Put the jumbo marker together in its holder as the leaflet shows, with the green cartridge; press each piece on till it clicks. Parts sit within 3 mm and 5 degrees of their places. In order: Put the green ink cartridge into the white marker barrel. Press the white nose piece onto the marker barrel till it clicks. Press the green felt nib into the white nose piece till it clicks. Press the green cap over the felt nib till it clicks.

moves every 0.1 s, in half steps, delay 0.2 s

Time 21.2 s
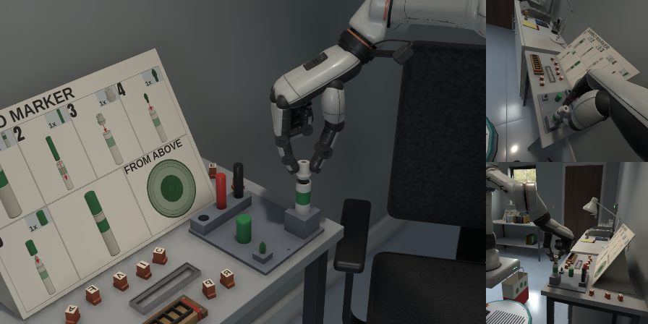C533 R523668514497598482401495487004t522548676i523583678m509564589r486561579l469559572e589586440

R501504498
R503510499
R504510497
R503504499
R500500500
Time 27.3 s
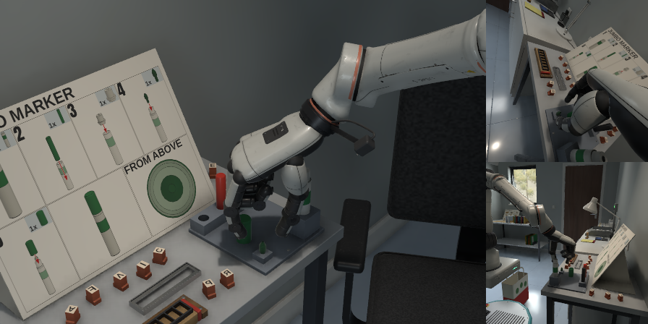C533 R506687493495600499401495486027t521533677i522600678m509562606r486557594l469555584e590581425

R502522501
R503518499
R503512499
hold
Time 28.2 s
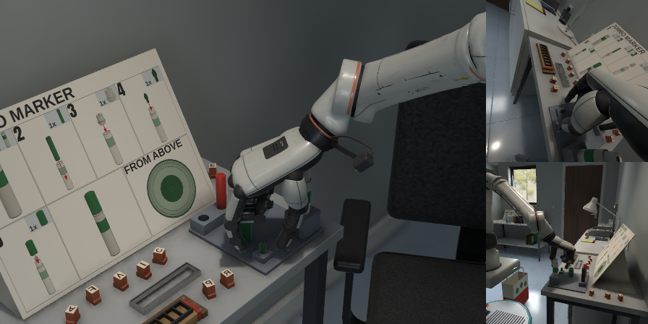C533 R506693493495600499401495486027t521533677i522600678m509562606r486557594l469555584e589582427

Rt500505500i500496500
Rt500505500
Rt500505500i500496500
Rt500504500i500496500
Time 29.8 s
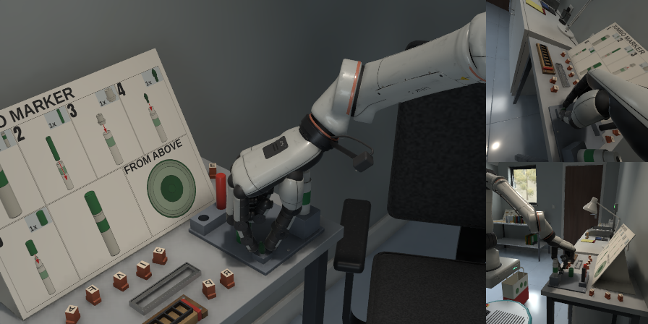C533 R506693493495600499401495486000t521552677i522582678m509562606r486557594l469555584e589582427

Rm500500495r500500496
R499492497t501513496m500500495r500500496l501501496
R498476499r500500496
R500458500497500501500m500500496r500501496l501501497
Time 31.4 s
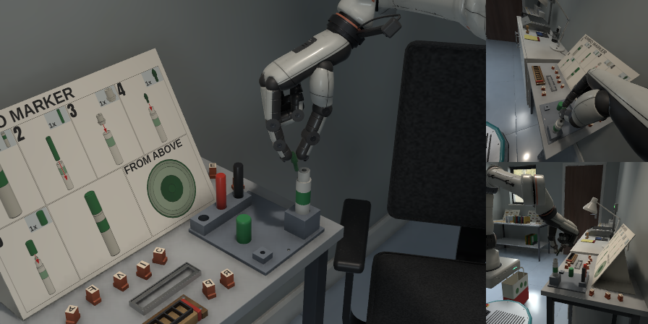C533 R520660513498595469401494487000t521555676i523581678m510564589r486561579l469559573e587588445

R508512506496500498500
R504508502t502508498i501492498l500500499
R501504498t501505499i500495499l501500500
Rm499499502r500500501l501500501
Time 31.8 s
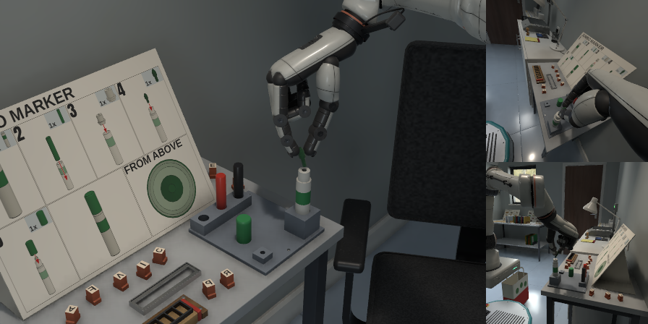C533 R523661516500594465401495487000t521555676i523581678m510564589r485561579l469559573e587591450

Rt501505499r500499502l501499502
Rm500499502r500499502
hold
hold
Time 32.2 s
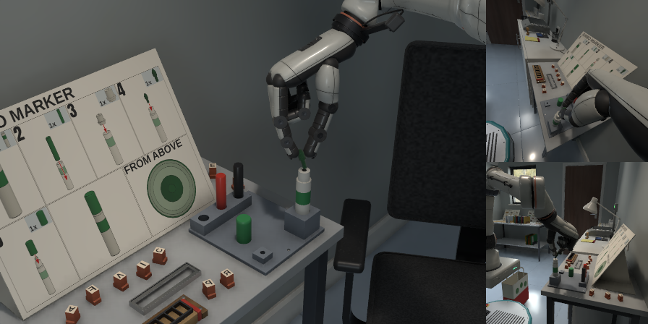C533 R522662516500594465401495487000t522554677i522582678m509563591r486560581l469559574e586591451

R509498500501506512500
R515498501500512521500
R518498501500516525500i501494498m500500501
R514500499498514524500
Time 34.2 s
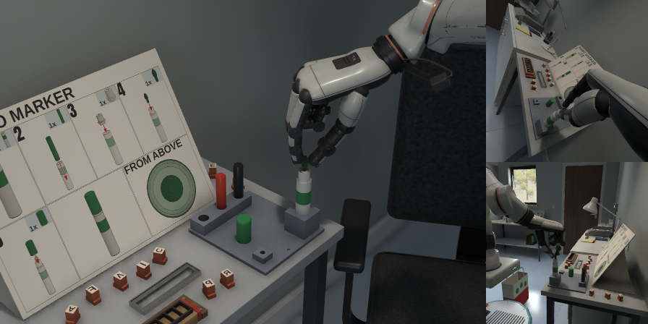C533 R525664513474596498405474486000t522554677i522582678m509563592r486560583l469558575e595582429

R501500498
R501504498r500500501
R501508498
R501512498
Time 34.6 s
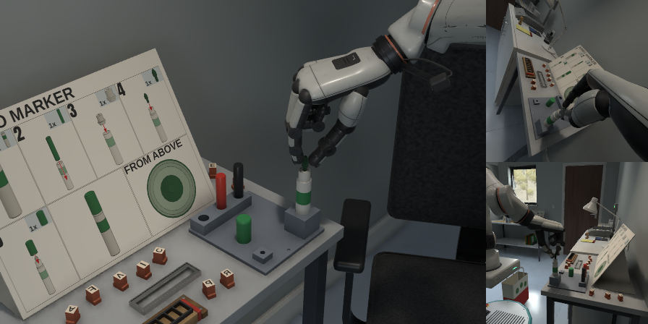C533 R525664513474596498405474485000t522554677i523582678m509563592r486560582l469558575e595582429

R500512500
R502512501
R503512499500500500500i501494498
R503516499t501506499i501492498m500500499r500501499l500500499
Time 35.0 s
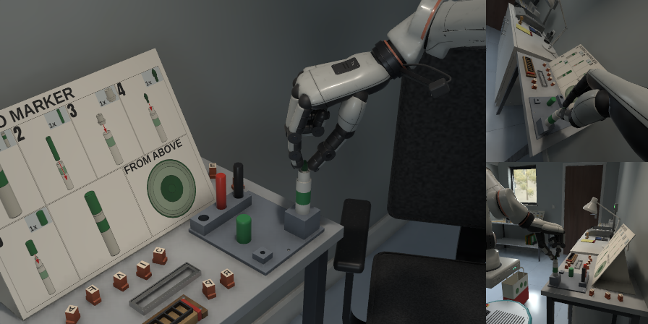C533 R525666513474596497405473486000t522554676i523582678m509563592r486560583l470558575e595582430

R501518498t500507498i501490497m500500498r500501498l500501498
Rt501508498r499501497
Rt501509497i502488496m500500498
Ri502487496
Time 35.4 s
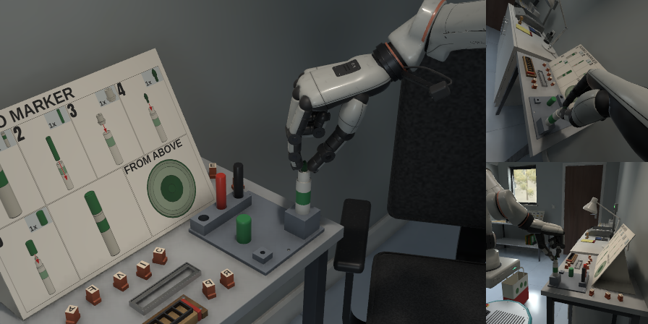C533 R525667513473596497405473486000t521556676i522583678m509564591r486561581l469559573e595582430

hold
Rt501507498i501490497
R502510501t500502499i500497499
R502506501t500499500i500501500
R500502500t500499500i500501500
R501498498t500498500i500501500
R501496498t500497500i500502499
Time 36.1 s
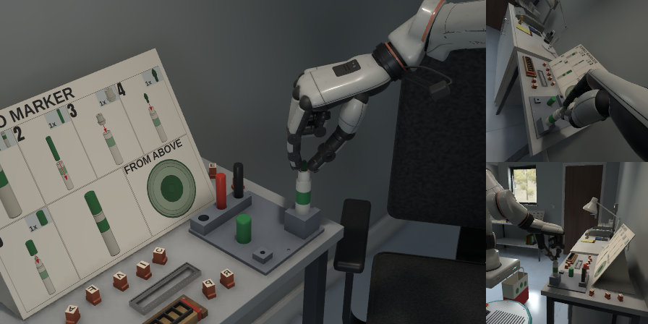C533 R525667513473596497405473486000t521555676i522585678m509564590r485561580l469559573e595582430

Rt500492500i499505499m500500503r500499502l500499502
Rt500485500i499511500r500498506l501498505
Rt500482501i499515501m500498509r500499504l501498504
Ri499510501m500500507r500498509l502497505
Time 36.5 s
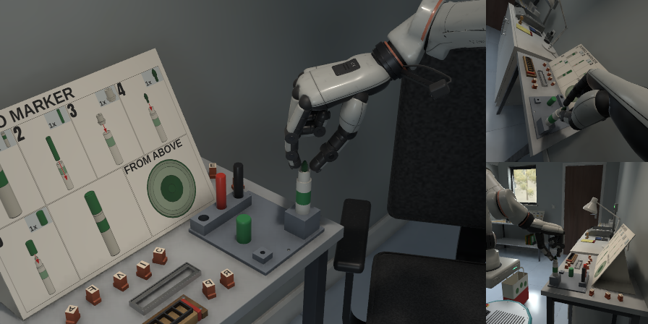C533 R525667513474596497405473486006t521549676i522589677m509563591r485560581l469558574e595582430

Ri500503500m500502506l501497504
Rm500501505r500499507l501498504
R501496498m500500503
R501484498t501499500i500501500m500500503l501501502
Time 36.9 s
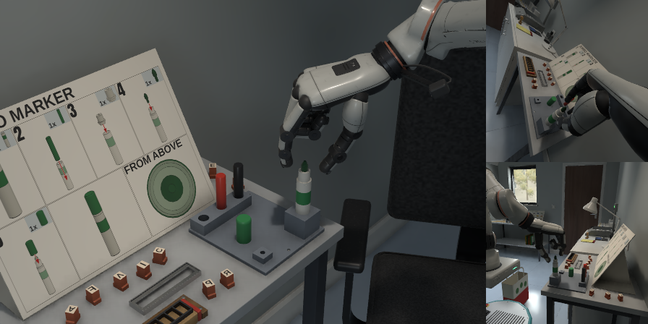C533 R525667513474596497405474486027t521533677i521600678m509564600r486557591l470554581e595582430

R496468498501502498500m500500502
R488456496500504496500t500499500l500501502
R477454492499504493500m500499502
R465464490501504494500
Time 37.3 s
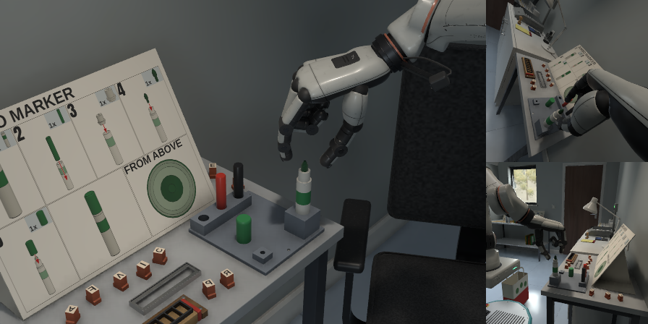C533 R524663513475597498404474487029t522532677i522601678m509563603r486558593l470555583e595582429

R452478488501506494500
R442498485499506493500
R437518482499506493500
R434544483502508492500
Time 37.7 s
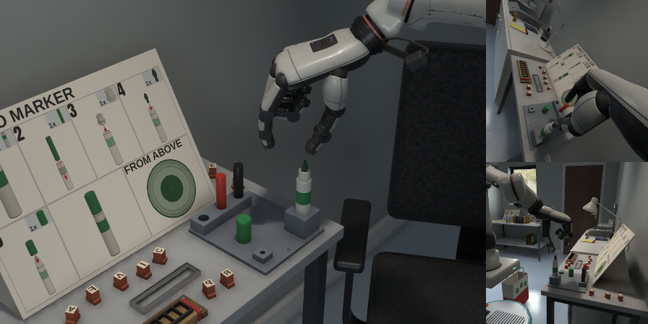C533 R516656511480598498402480490028t521532677i522601678m509562605r486557593l469555584e594581426

R437560482502508492500
R449572484500508491500
R464574490502508492500
R479566493503506495500
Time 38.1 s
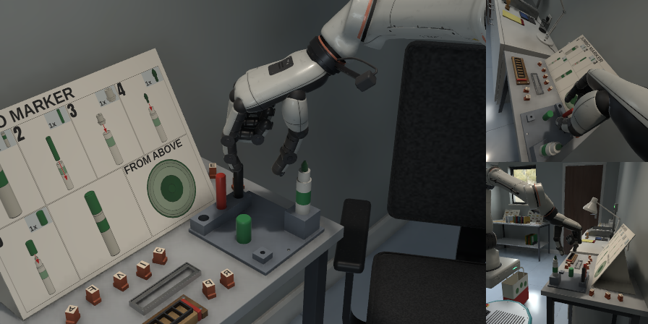C533 R503667507488599499401488495028t521532677i522601678m509562605r486557593l469555584e591582427

R489556494503506495500
R496542498502504496500
R499532497501504498500
R500516500
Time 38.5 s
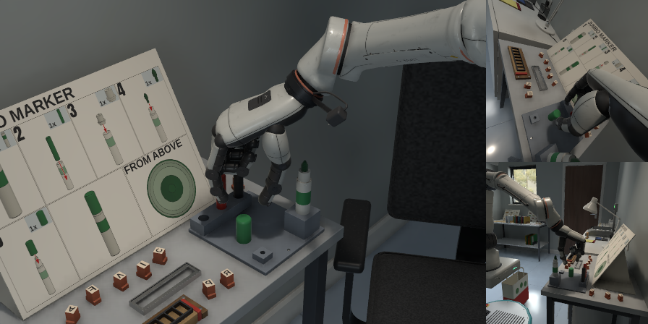C533 R499680506494600500400494500028t521532677i522601678m509562605r486557593l469555584e587583430

R501504498
hold
hold
hold
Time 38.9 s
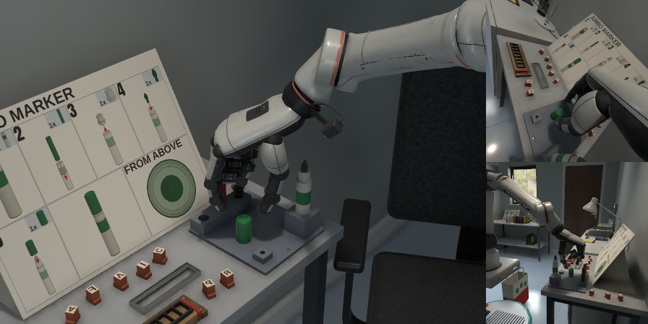C533 R498684506494600500400494501028t521532677i522601678m509562605r486557593l469555584e586583431

R503512499
R503524499
R501530498
R501524498500500500500
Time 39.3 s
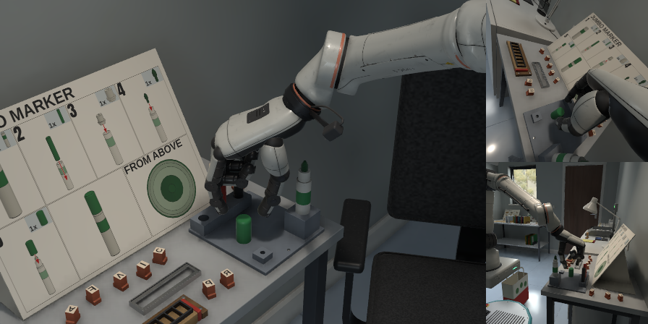C533 R499686506494600500400494501028t521532677i522601678m509562605r486557593l469555584e586583431

R503520499
R503514499
R501506498
hold
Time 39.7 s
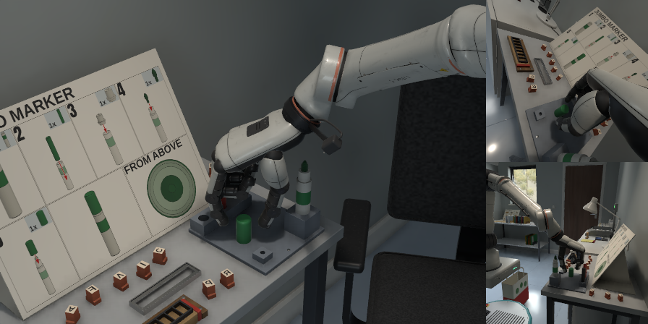C533 R499691506495600500400495501028t521532677i522601678m509562605r486557593l469555584e585584433

hold
R502498501
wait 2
Rt500506500i500495500
hold
Rt500505500i500495500
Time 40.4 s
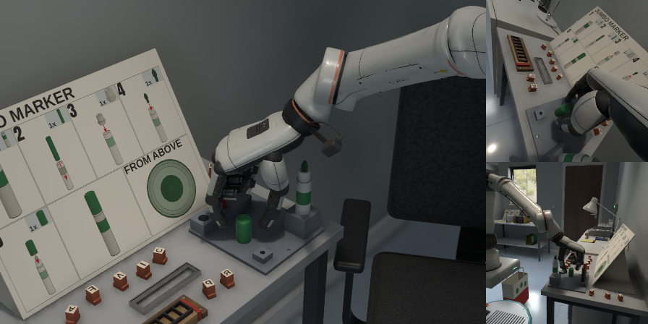C533 R499691506495600500400495501028t521532677i522601678m509562605r486557593l469555584e585584433

Rt500505500i500495500
Rt500504500i500495500
Rt500505500i500494500
Rt500504500i500494500
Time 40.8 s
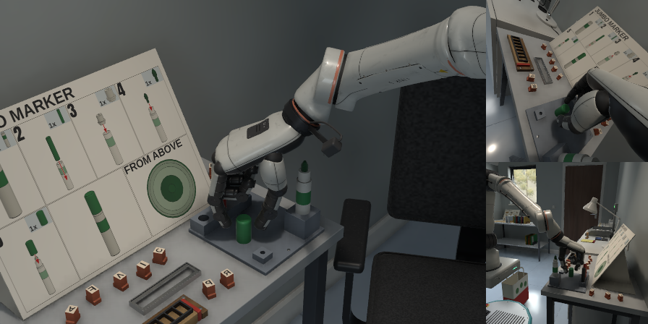C533 R499691506495600500400495501017t522540677i522594678m509562605r486557593l469555584e585584433

Rt500504500i500494500
Rt499505500i500494500
Rt500504499i500495499
Rt501513496i502486496m500500497r500500497l501501497
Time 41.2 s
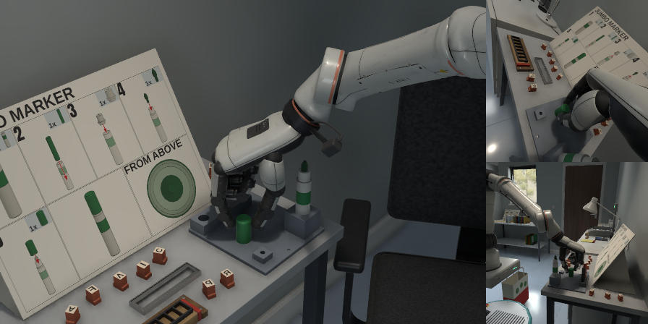C533 R499691506495600500400495501010t522544677i522589679m509562605r486557593l469555584e585584433

Rt503522493i504478492m500499495r500500496l501501496
R501490498t503525492i504476491r500500496
R501474498498498499500t503526492i504475491m500500495r500500496l501501496
R504456500496496500500t503526491m500500495r500501496
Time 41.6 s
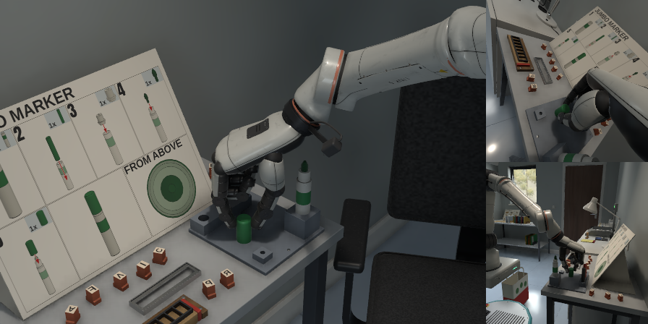C533 R499691506495600500400495501007t521546677i522586678m509562602r486558591l470556582e585584433

R509440505491496500500r500501496l501501497
R516426509489494499500m500500496r500501496l500501497
R526416511487492500500m500500496r500501496l500501497
R539414516485492499500
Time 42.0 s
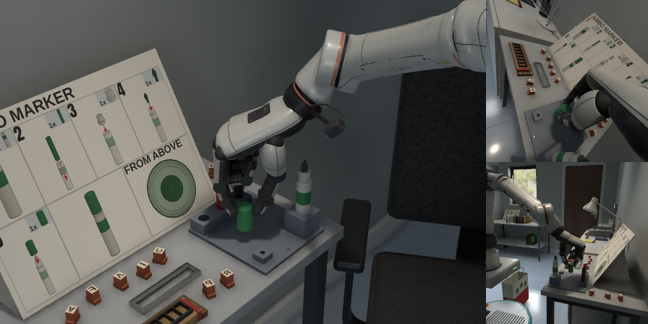C533 R499683506495600497400495499007t521546677i522586678m509562596r486558586l470557577e586584432

R549416519483492498500m500501496r500501496l500501497
R554422522483490498500
R557432524483490498500
R557448521485492499500m500501498r499502499
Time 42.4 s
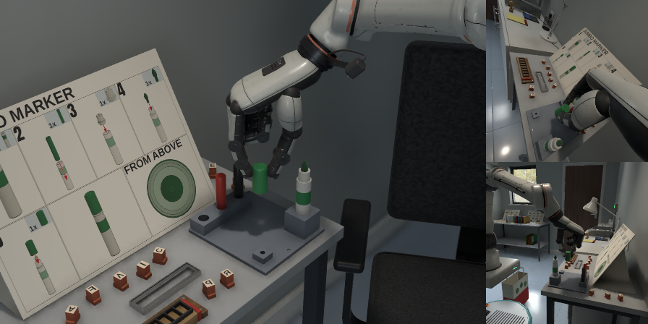C533 R507665509496599488400495494007t521546676i522586678m510562592r486559582l469559574e587584435

R553462519488494498500
R545478517490496497500
R534496514492496498500
R523512508492496498500
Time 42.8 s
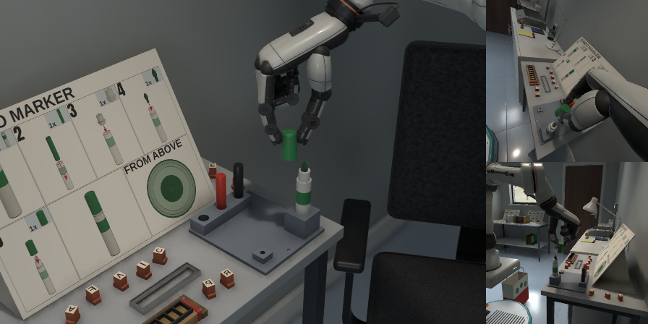C533 R519652514497597478401494488008t521546676i522586678m510564589r486561580l469559572e588587442

R511526501
R503530499
R501526498
R501518498
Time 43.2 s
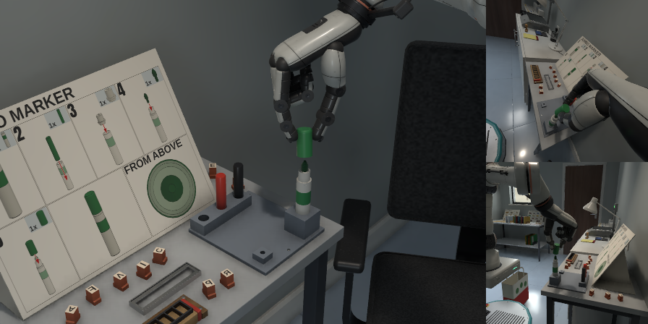C533 R523655516498596474401495487008t521546676i522586678m510564589r485561580l469559572e588588445

hold
hold
hold
R503498499
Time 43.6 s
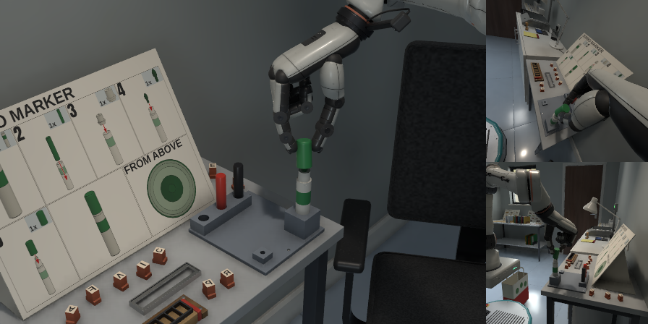C533 R523659516499596473401495487008t521546676i522586678m510564589r485561580l469559572e588588446

hold
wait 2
R502504501
R501508503501500503500
R502508501
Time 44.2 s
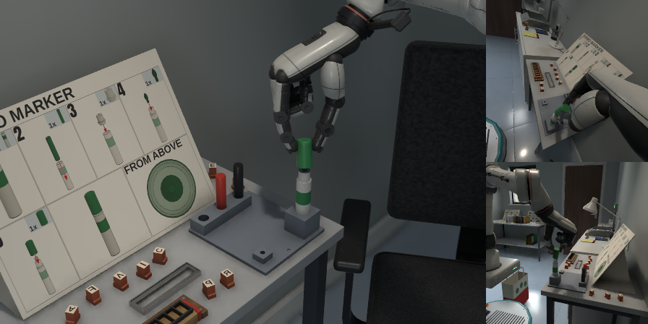C533 R523659516499596474401495487008t521546676i522586678m510564589r485561580l469559572e588588446

R503506499
R501502494
R501500489503502499500
R503496486512502502500
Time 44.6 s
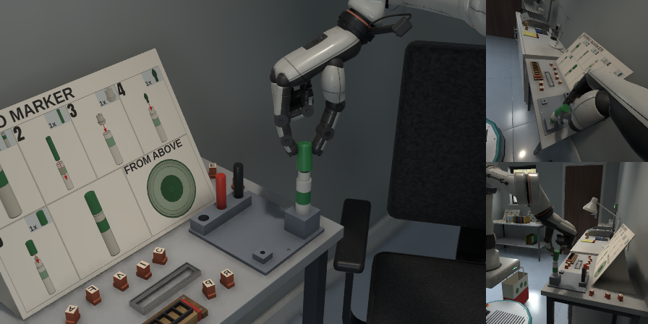C533 R523661517498596474401494487008t521546676i522586678m510564589r485561580l469559572e588589446

R504496484523500503500
R502498483528500503500
R502500483526500503500
R504504488521500502500
